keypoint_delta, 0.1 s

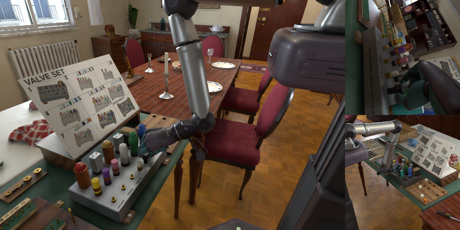R -85 457 529, -49 81 31, -82 -30 -49, 11, tips 14 28 124, 15 64 125, 7 43 72, -9 40 64, -21 39 57. Base. Camera 558, 1 49 87, 100 -2 0

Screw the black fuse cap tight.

R471500473552497537564504568t502509498i501492498m500500497r500500497l501501498
